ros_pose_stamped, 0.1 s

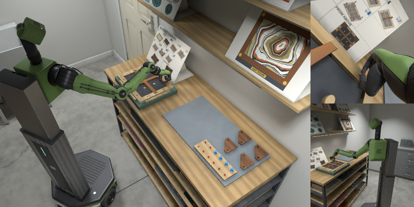R 639 -490 59, -4 -26 -96, 89 -44 8, 0, tips 17 37 105, 19 54 108, 6 45 63, -10 43 56. Base. Camera -692 -1151 1294, 62 36 -70, 45 -89 -6
pose: {position: {x: 0.6393, y: -0.4903, z: 0.0588}, orientation: {x: 0.845, y: 0.517, z: -0.088, w: 0.102}}
gripper: {position: 0.0000}
thumb: {thumb_x: 0.0168, thumb_y: 0.0369, thumb_z: 0.1050}
index: {index_x: 0.0187, index_y: 0.0542, index_z: 0.1082}
middle: {middle_x: 0.0063, middle_y: 0.0448, middle_z: 0.0627}
ring: {ring_x: -0.0100, ring_y: 0.0429, ring_z: 0.0562}
base: {forward: 0.0000, left: 0.0000, turn_left: 0.000}

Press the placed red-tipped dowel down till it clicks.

pose: {position: {x: 0.6382, y: -0.4909, z: 0.0581}, orientation: {x: 0.845, y: 0.518, z: -0.090, w: 0.099}}
thumb: {thumb_x: 0.0200, thumb_y: 0.0546, thumb_z: 0.0945}
index: {index_x: 0.0229, index_y: 0.0357, index_z: 0.0950}
middle: {middle_x: 0.0063, middle_y: 0.0450, middle_z: 0.0629}
ring: {ring_x: -0.0100, ring_y: 0.0421, ring_z: 0.0566}
base: {forward: 0.0000, left: 0.0000, turn_left: 0.001}
